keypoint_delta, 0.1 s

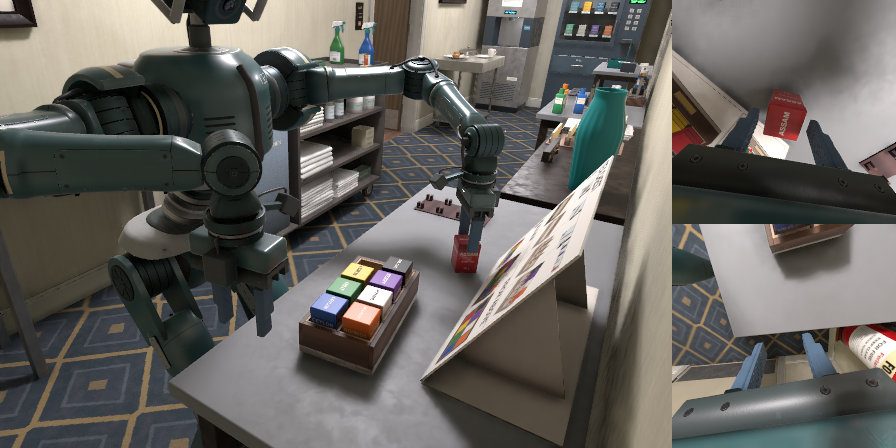R -110 369 473, 1 100 0, 90 -1 -43, 49. L 286 443 847, 1 100 0, 1 0 100, 64. Base. Camera 516, 1 44 90, 100 -2 0

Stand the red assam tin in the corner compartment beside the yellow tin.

R500500500 L500500500500500479500500523 B500500500
